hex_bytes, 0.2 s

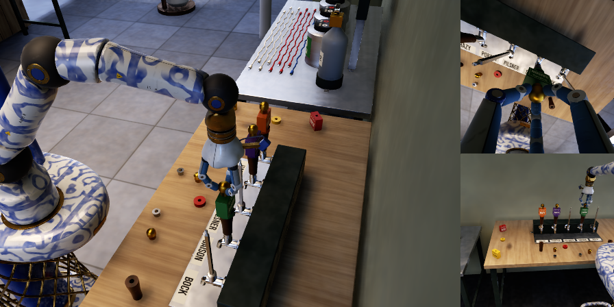R -36 632 614, 0 100 1, -42 1 -91, 23, tips 0 -19 146, 14 11 146, -20 9 146. Base. Camera 941, -3 66 75, 100 4 0

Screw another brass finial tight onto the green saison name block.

805801807807803D1EF2280D80A7F98097F180081080A7F6800800800
